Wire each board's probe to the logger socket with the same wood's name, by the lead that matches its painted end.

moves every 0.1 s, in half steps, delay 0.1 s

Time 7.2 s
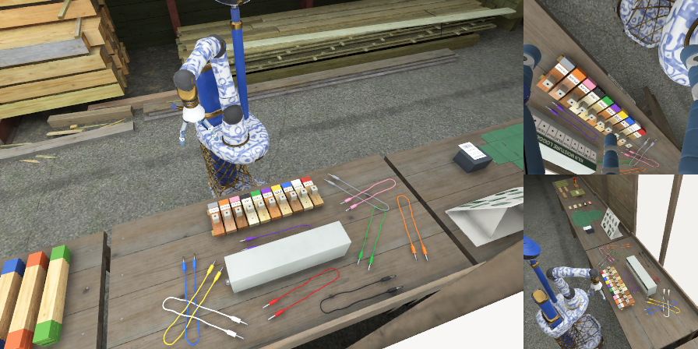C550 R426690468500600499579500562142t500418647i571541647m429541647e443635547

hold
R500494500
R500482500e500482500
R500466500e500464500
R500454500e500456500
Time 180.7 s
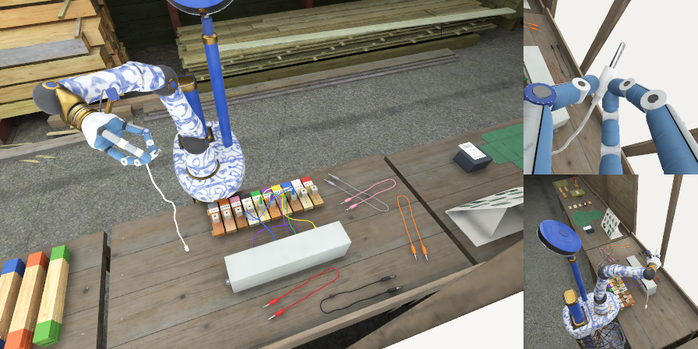C550 R431607355584533457455497411005t500478646i507501648m497501645e414616448

hold
hold
hold
hold
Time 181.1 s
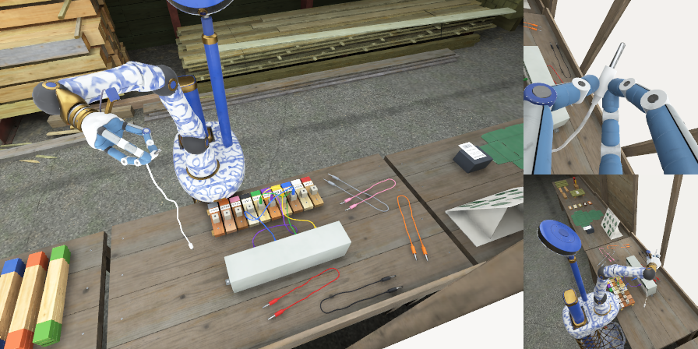C550 R431607355584533457455497411005t500478646i507501648m497501645e414616448

hold
hold
hold
hold
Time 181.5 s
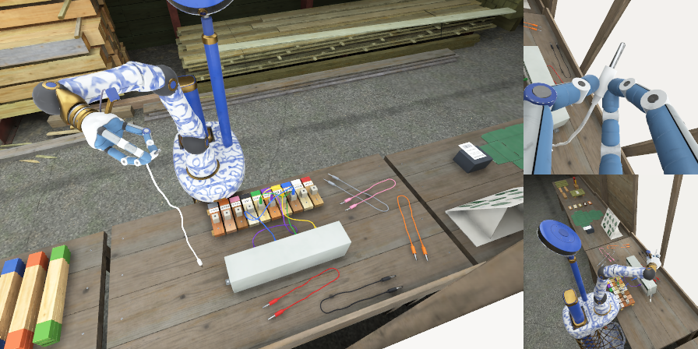C550 R431607355584533457455497411005t500478646i507501648m497501645e414616448

hold
hold
hold
hold
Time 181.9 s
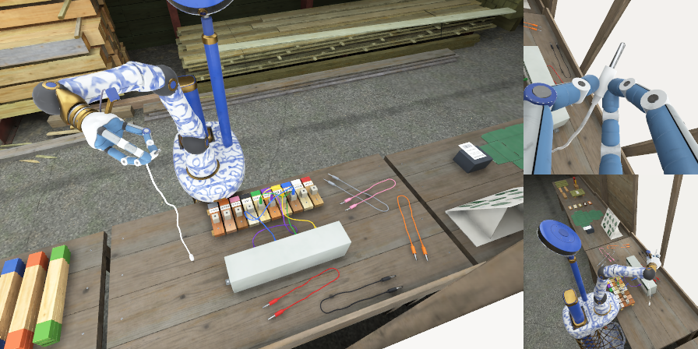C550 R431607355584533457455497411005t500478646i507501648m497501645e414616448

hold
hold
hold
hold
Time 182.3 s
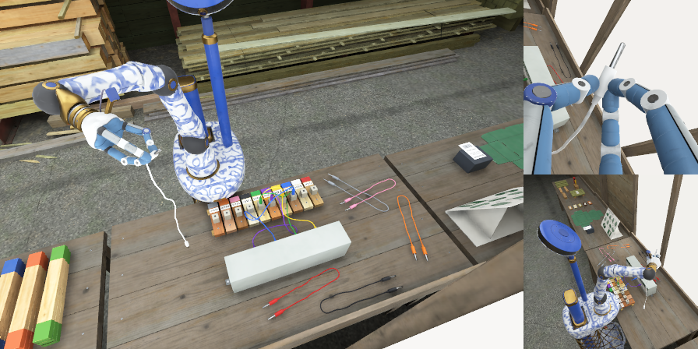C550 R431607355584533457455497411005t500478646i507501648m497501645e414616448

hold
hold
hold
hold
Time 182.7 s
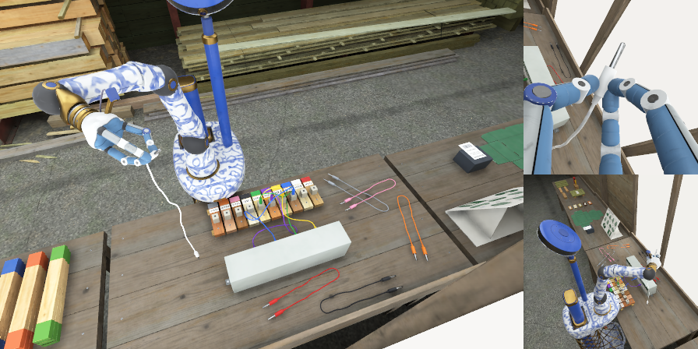C550 R431607355584533457455497411005t500478646i507501648m497501645e414616448

hold
hold
hold
hold
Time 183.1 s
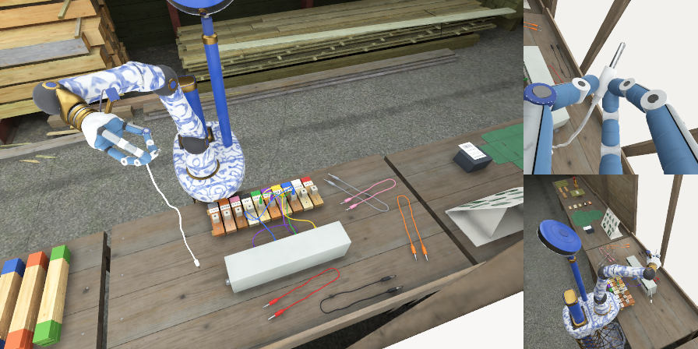C550 R431607355584533457455497411005t500478646i507501648m497501645e414616448

hold
hold
hold
hold
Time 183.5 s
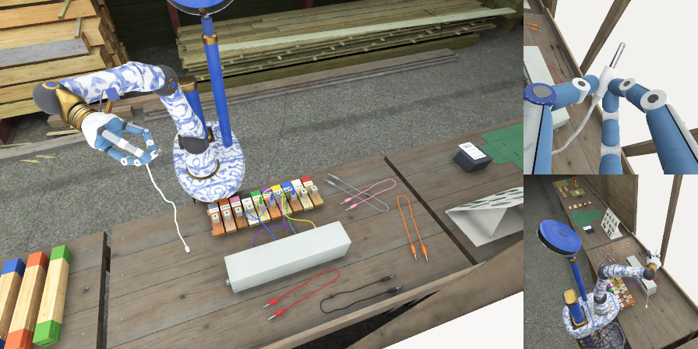C550 R431607355584533457455497411005t500478646i507501648m497501645e414616448

hold
hold
hold
hold
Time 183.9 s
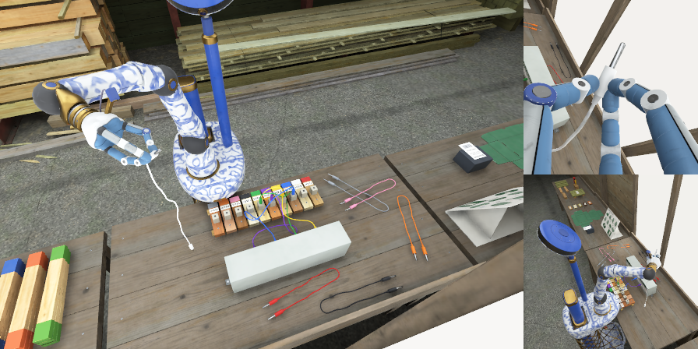C550 R431607355584533457455497411005t500478646i507501648m497501645e414616448

hold
hold
hold
hold
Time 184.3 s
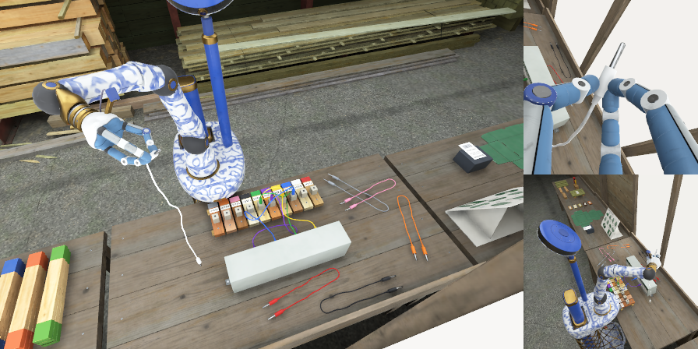C550 R431607355584533457455497411005t500478646i507501648m497501645e414616448

hold
hold
hold
hold
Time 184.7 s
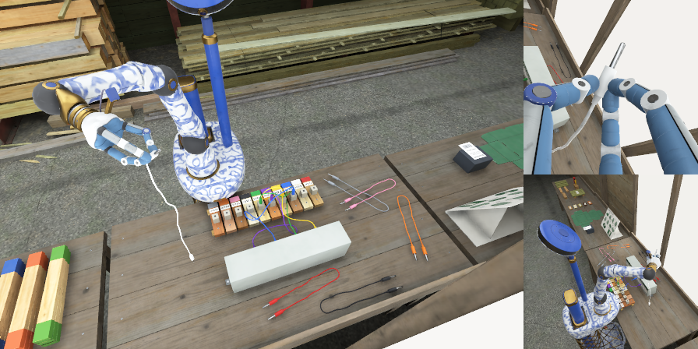C550 R431607355584533457455497411005t500478646i507501648m497501645e414616448

hold
hold
hold
hold
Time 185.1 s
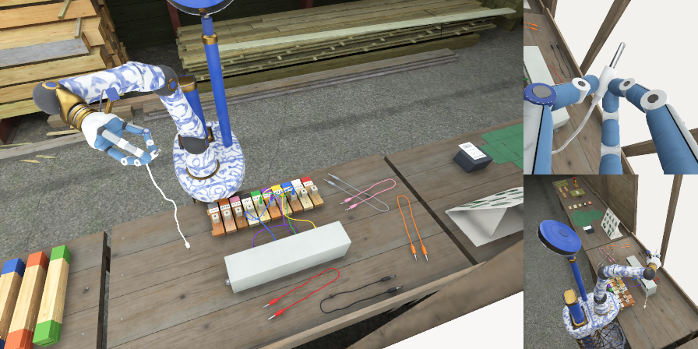C550 R431607355584533457455497411005t500478646i507501648m497501645e414616448

hold
hold
hold
hold
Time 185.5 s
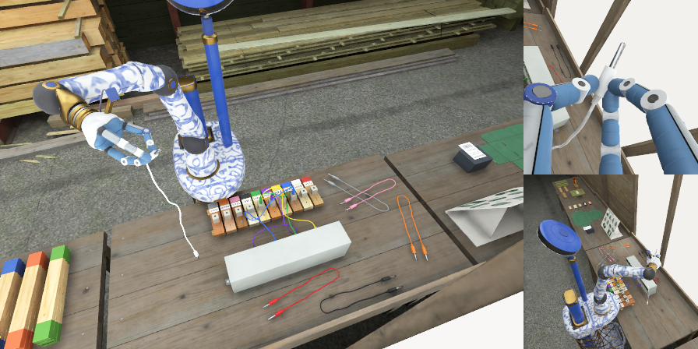C550 R431607355584533457455497411005t500478646i507501648m497501645e414616448

hold
hold
hold
hold
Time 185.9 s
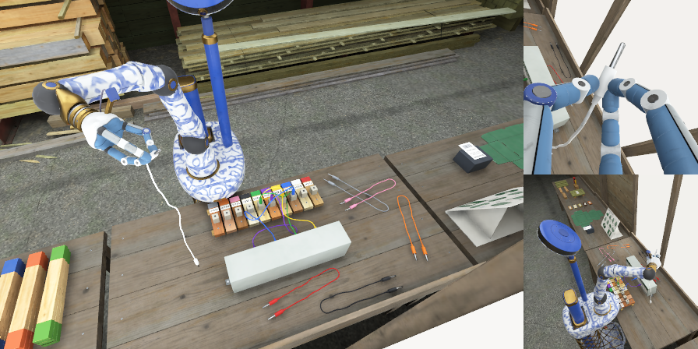C550 R431607355584533457455497411005t500478646i507501648m497501645e414616448

hold
hold
hold
hold
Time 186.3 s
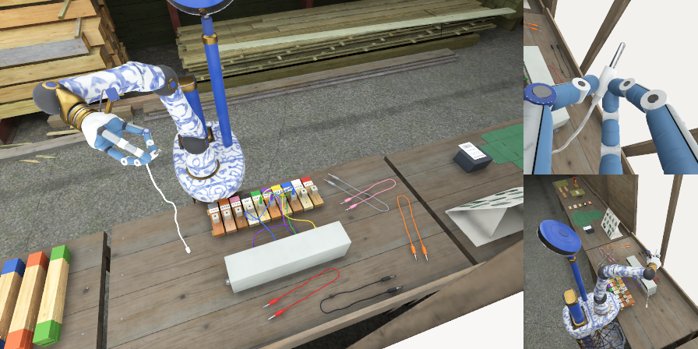C550 R431607355584533457455497411005t500478646i507501648m497501645e414616448

hold
hold
hold
hold
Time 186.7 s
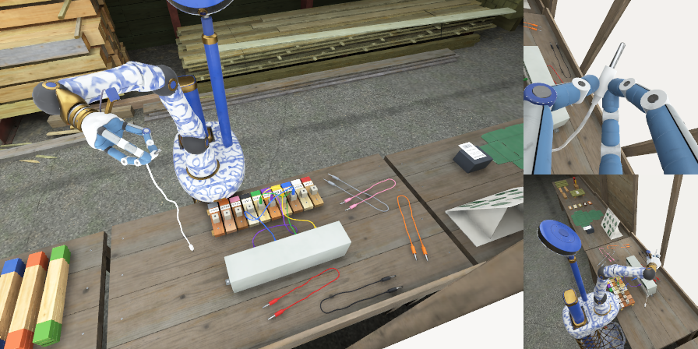C550 R431607355584533457455497411005t500478646i507501648m497501645e414616448

hold
hold
hold
hold
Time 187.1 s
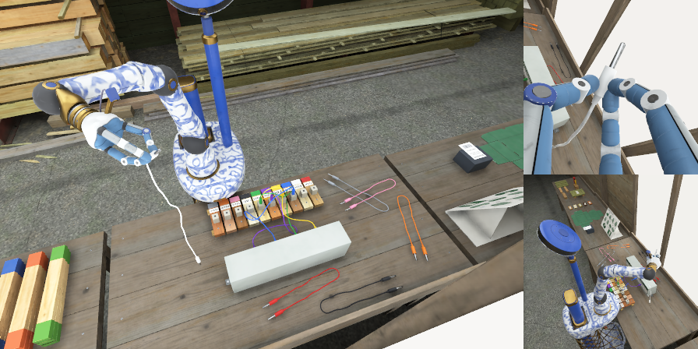C550 R431607355584533457455497411005t500478646i507501648m497501645e414616448

hold
hold
hold
hold
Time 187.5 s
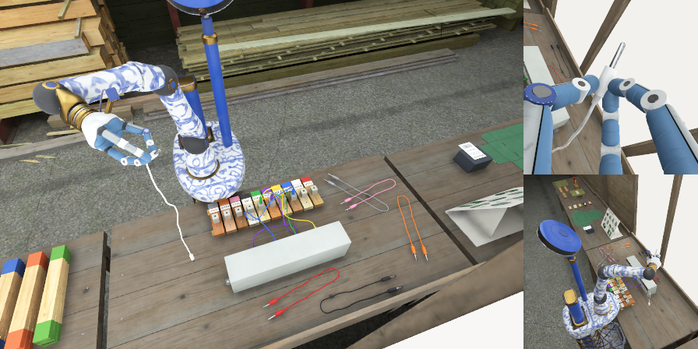C550 R431607355584533457455497411005t500478646i507501648m497501645e414616448

hold
hold
hold
hold
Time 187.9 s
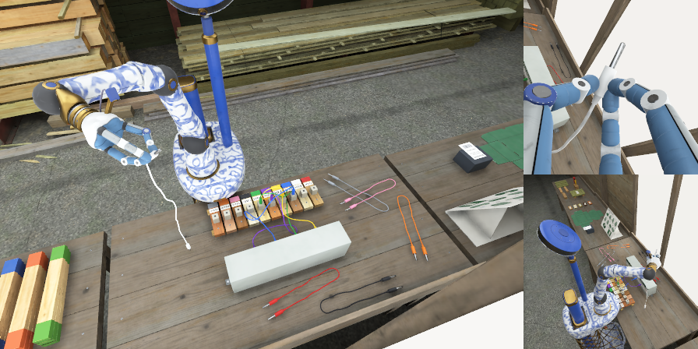C550 R431607355584533457455497411005t500478646i507501648m497501645e414616448

hold
hold
hold
hold
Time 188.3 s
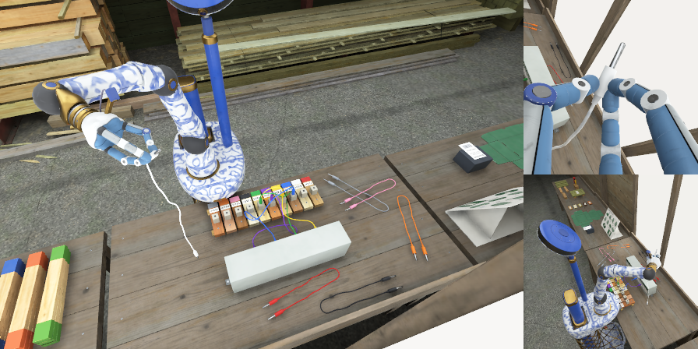C550 R431607355584533457455497411005t500478646i507501648m497501645e414616448

hold
hold
hold
hold
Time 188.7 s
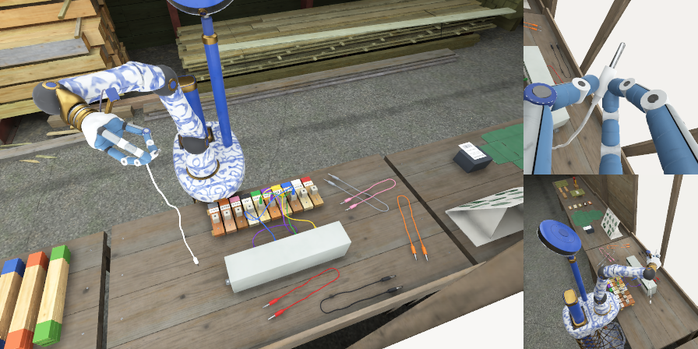C550 R431607355584533457455497411005t500478646i507501648m497501645e414616448

hold
hold
hold
hold
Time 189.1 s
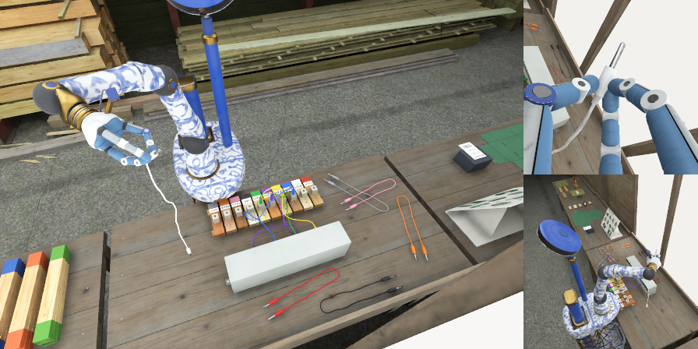C550 R431607355584533457455497411005t500478646i507501648m497501645e414616448

R500504500
R502528501
R502556501
R505586504503500503500
